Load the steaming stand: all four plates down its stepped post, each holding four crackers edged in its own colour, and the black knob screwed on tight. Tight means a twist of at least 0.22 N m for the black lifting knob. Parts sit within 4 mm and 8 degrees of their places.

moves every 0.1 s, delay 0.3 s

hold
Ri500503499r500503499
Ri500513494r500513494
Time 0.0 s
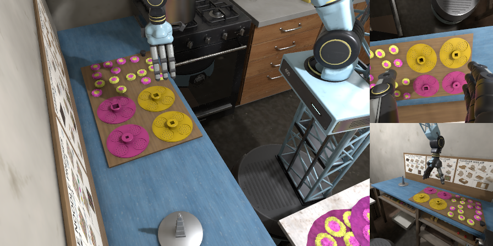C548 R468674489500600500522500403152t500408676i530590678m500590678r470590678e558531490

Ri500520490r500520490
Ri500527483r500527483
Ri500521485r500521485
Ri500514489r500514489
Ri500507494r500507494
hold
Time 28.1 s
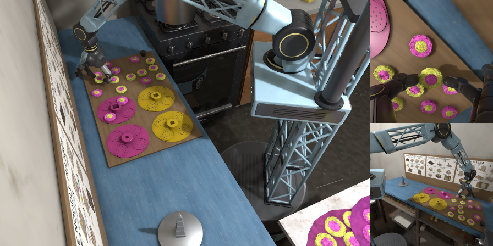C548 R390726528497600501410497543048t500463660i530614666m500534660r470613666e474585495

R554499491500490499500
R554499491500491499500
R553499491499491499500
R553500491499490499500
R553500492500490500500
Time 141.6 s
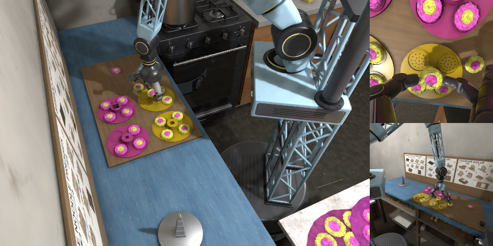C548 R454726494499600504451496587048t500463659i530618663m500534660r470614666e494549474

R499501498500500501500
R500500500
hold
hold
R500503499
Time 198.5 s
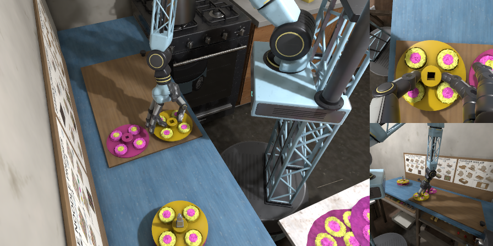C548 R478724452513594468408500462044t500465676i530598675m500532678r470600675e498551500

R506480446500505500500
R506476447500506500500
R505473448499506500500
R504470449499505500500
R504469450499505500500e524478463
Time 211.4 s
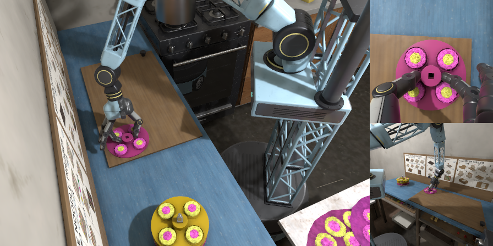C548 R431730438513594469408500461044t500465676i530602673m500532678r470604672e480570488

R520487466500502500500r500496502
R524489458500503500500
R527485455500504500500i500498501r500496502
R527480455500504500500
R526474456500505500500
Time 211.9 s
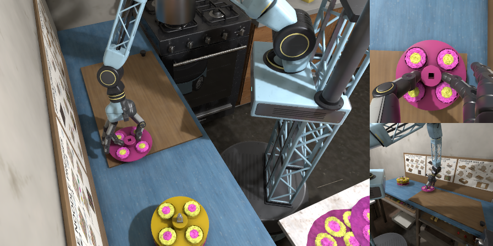C548 R438724425512594468407500464044t500465676i530596676m500532678r470598675e484562480

R525471457500505500500
R524470458500505500500
R524469458500505500500
R525469458499505499500
R525468458499505499500
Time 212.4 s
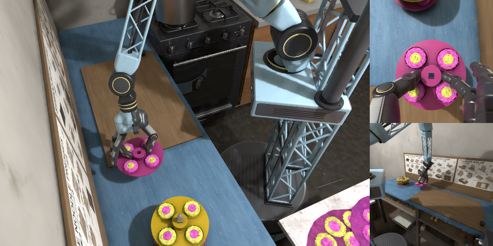C548 R452709400508594468404499473044t500465676i530594677m500532678r470596676e494549466

R524470459500505500500
R524471458500505500500
R526476456500505500500
R527482454500505500500
R528491452500505500500
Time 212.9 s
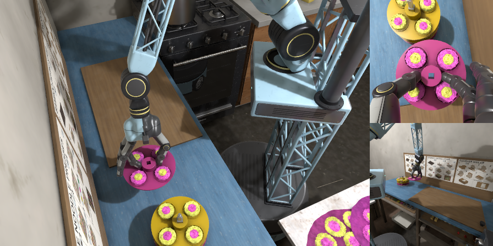C548 R465694377505594467401500483044t500465676i530594677m500532678r470596676e508538452

R528498451499505500500
R527501452499504500500
R527502455500503500500
R523502461500502500500
R519502469
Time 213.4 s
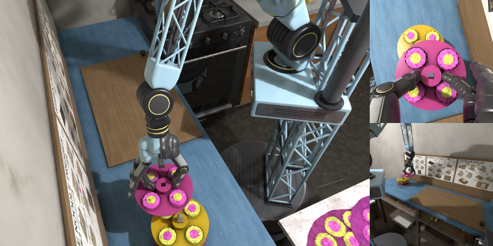C548 R478691355503594466400500491044t500465676i530594677m500532678r470596676e518535435

R512501479
R509500486
R505499493
hold
hold
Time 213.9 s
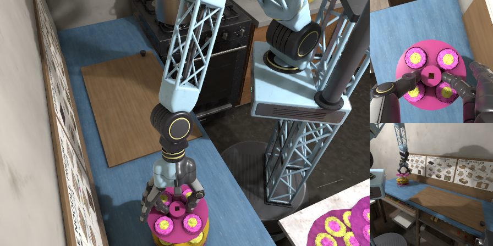C548 R487693339502594466400500493044t500465676i530594677m500532678r470596676e523536424

hold
R501502501500501500500
R501504503500502500500
R501506503500502500500
R500505502
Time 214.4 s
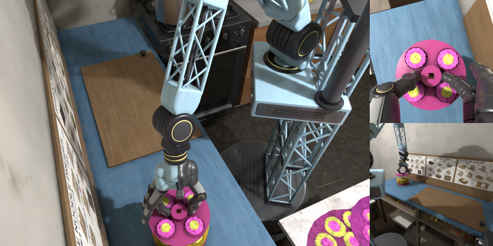C548 R487693339502594466400500493044t500465676i530594677m500532678r470596676e523536423

R500503501
hold
hold
hold
R501501501500499500500
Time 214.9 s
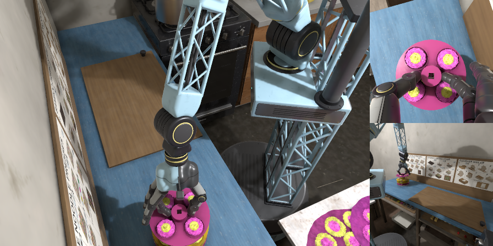C548 R487695340502594466400500495044t500465676i530594677m500532678r470596676e522537423

R501504501500498500500
R500505501500498500500
R500505500
R500505500
R500505500
R500505500
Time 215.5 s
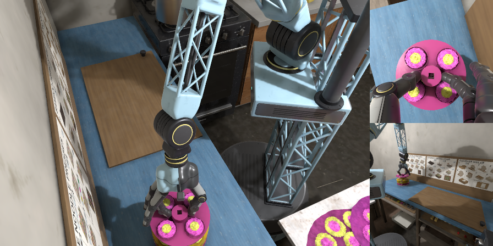C548 R488698340502594466400500493044t500465676i530594677m500532678r470596676e520539422

R500505501
R501505501
R500505501
R500505500
R500504500
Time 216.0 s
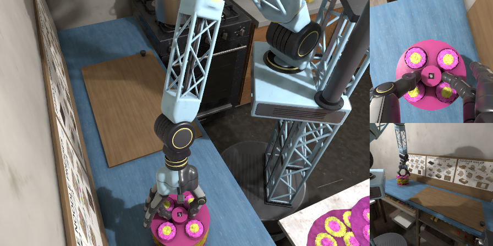C548 R488701340502594466400500493044t500465676i530594677m500532678r470596676e518541421

R500504500
R500504501
R500499501
hold
hold
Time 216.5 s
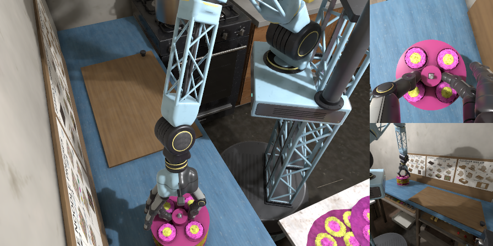C548 R487703340502594466400500492043t500465676i530594677m500532678r470596676e516542421

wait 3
R500500500t500505499m500493499r500499500
Rt500502500m500497500
Rt500499500m500501500r500501500
Rr500501500
Rt500499500m500501500
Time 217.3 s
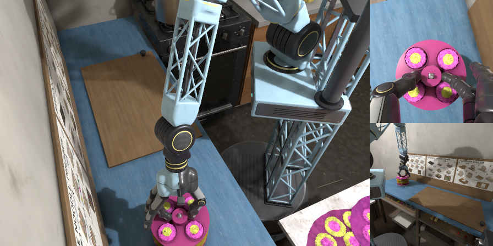C548 R487703340502594466400500493044t500465676i530594677m500532678r470595676e517542421

Rt500499500m500501500
Rt500497500m500503500
Rt500492500i500509496m500506500r500508496
Rt500491500i500517491m500506500r500516491
Rt500492500i500522486r500521487
Ri500519487r500518487
Rt500499500i500513490r500510492
Rt500502500i500507494r500505496
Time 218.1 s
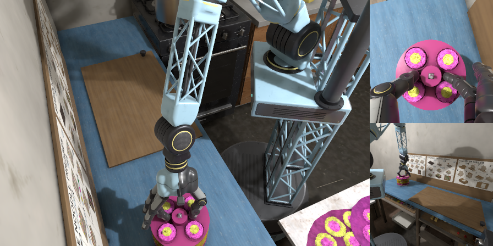C548 R487703340502594466400500493060t500456676i530610669m500540678r470611668e517542421

Ri500503497r500505496
R501498500i500505496
R500492500t500502500i500503497r500504496
R500485502i500504496r500503497
R498477510i500502498
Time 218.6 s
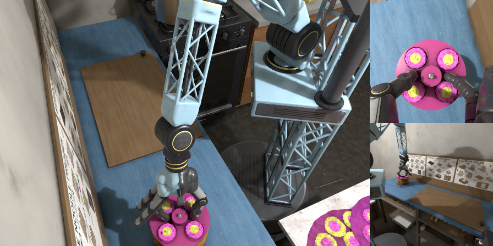C548 R488703340502594466400500493061t500456676i530620661m500540678r470621660e517542421

R496473521
R492480536
R489493549
R487502556500498500500
R487505557501497500500t500502500m500499500
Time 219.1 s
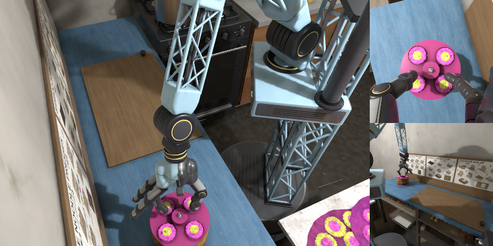C548 R486692348502594466400499493060t500457676i530625657m500540678r470625657e522534430

R488506557502495499500t500505500m500495500
R488506556502494499500t500505500
R487506556502492500500t500506500m500495500
R488506556502491500500t500503499i500499501m500496499r500499501
R488506556503491500500t500502500i500500501m500499500r500500501
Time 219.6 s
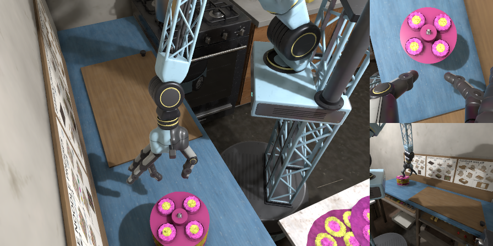C548 R480694374503594467401499487055t500460676i530625657m500538678r470625657e516532450

R487507556503491500500t500502500m500497500
R487506556503490500500t500505499i500496503m500493499r500496503
R487506556503490500500t500501500i500499500m500499500r500499500
R487506555504490501500i500503497m500502500r500503497
R488506555504491501500i500505496r500505496
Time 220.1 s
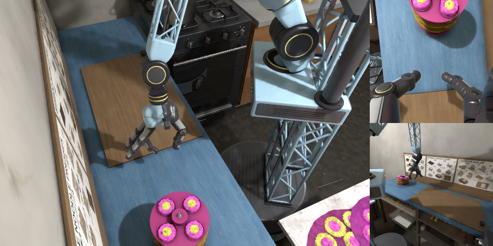C548 R474697404508596472404499471046t500464676i530624657m500533678r470624657e512533467

R488505556503491501500
R487506556503490501500t500499500i500504496r500504496
R488506556503490501500i500502498r500502498
R488506555503490501500i500501499
R488506556503491502500
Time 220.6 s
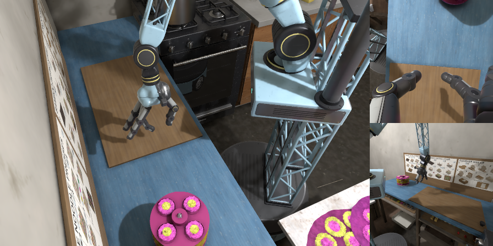C548 R466701436511597479412499453045t500465676i530624658m500533678r470624658e511535480

R487506556503491502500
R488506555503490502500
R487506555503490501500
R488506556503490501500
R488506556503491502500
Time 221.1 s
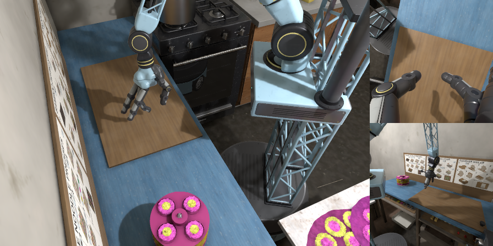C548 R460704465511598485422499438046t500465676i530625657m500533678r470625657e510537494

R488506555502491503500
R487506555502490502500
R488506556503490502500
R488506556503490502500
R488506556502491503500
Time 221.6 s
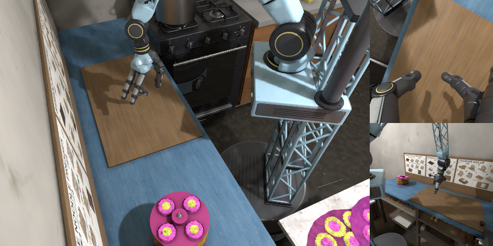C548 R454707492510599489432499426046t500465676i530625657m500533678r470625657e510542508

R488506556502491503500
R488506556502491502500
R488506555502490502500
R488507555502490503500
R488506556502490503500
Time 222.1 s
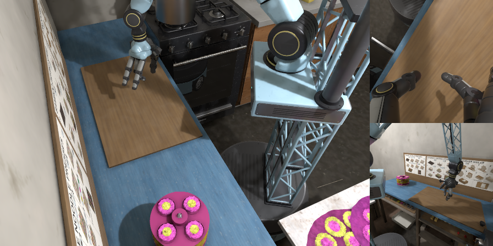C548 R448710521508599494447499415046t500465676i530625657m500533678r470625657e511549522

R488505556502491503500
R488506556502491503500
R488507556502491503500
R488507555501491503500
R488508555501492503500
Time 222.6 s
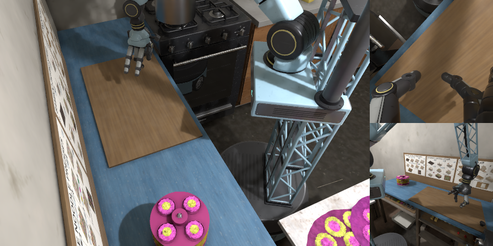C548 R441713551505600498462500407046t500465676i530625657m500533678r470625657e513558537

R488509555501494502500
R488511550501496502500
R490512544501497502500
R493511532
R496508522501499501500
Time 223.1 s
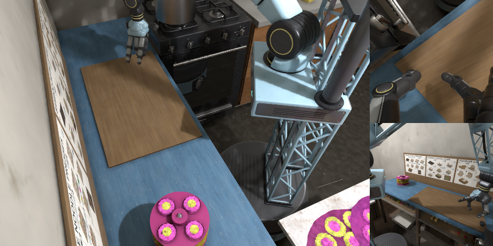C548 R434718582501600499476499403046t500465676i530625657m500533678r470625657e514572552

R497505510
hold
hold
hold
R502503498
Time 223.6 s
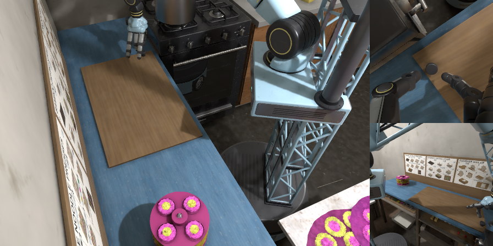C548 R432722593500600499479499402046t500465676i530625657m500533678r470625657e514580556

R503508497
R503513497501500500500
R502516498
R502515499
R501511500
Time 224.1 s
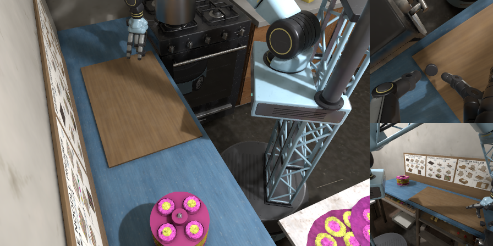C548 R433724592500600500478500402046t500465676i530625657m500533678r470625657e513580556

hold
R500501500
hold
hold
Rt500504500m500497500
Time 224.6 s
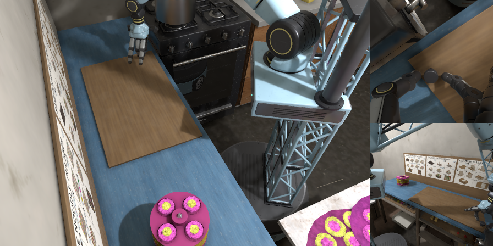C548 R433729591500600501479501402046t500465676i530625657m500533678r470625657e512583557

Rt500507500m500494500
Rt500510500m500491500
Rt500505500m500491500
Rt500505500m500496500
Rt500501500m500499500
Rt500505498i500496503m500495498r500496503
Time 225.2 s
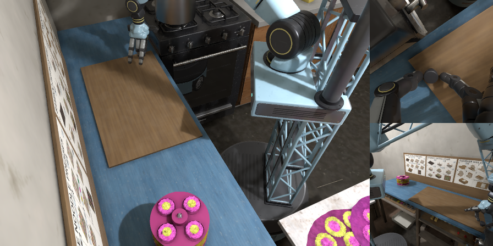C548 R433729591500600501479501402032t500472676i530625657m500527678r470625657e512583557

Rt500506498i500493506m500492497r500493506
Ri500493506r500493506
Rt500506499i500492506m500491498r500492506
Ri500492506r500492506
Ri500492506r500492506
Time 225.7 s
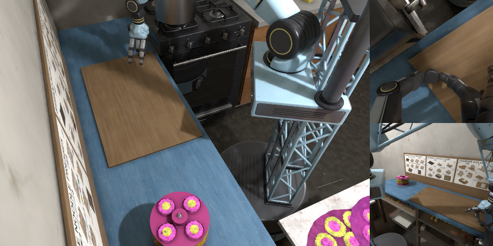C548 R433730591500600501479501402029t500473676i530618663m500525678r470618663e512583557

R500496499t500506498i500492505r500492505
R500488499i500492505r500492505
R502484489i500492505m500491497r500492505
R506486472500498500500i500492505r500492505
R509492456500496500500
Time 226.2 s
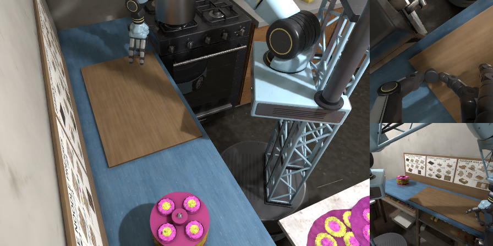C548 R433726591500600501478501402028t500474676i530606671m500525678r470606671e513582556

R511495447500495500500
R513498443500493499500
R513500442499491499500
R512500442499489500500
R513499443499488500500
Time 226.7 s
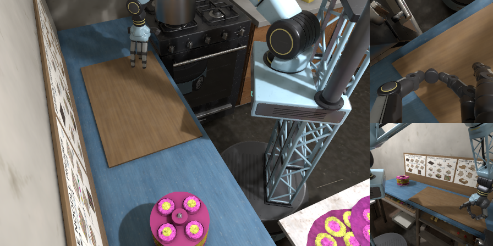C548 R439723566500600501488501401028t500474676i530599675m500525678r470599675e513568547

R512499442500487499500
R512500442500487499500
R512500442499487500500
R513499443499487500500
R513499443499487499500
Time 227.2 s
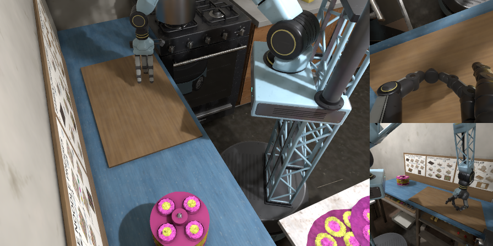C548 R445724536500600501510501400028t500474676i530599675m500525678r470599675e509559534

R512500442500487499500
R512500443500487500500
R513500443499487500500
R512500442499487499500
R513500442499486499500
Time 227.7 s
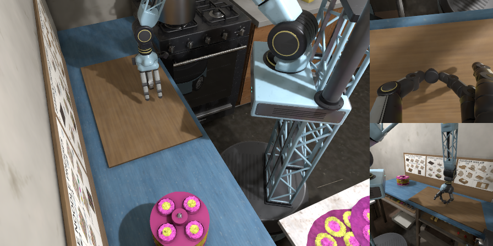C548 R451723506499600501533501406028t500474676i530599675m500525678r470599675e505552518

R512500442500486500500
R513499443500487500500
R512499443499487500500
R513499443499487499500
R512498443500487500500
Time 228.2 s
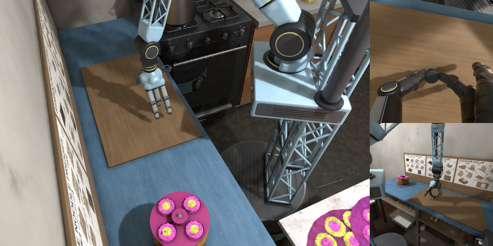C548 R457723479499600501553501415028t500474676i530599675m500525678r470599675e500548499

R512495442500487500500
R512492443500487500500
R512488445499487500500
R512485446499487500500
R512481446500487499500
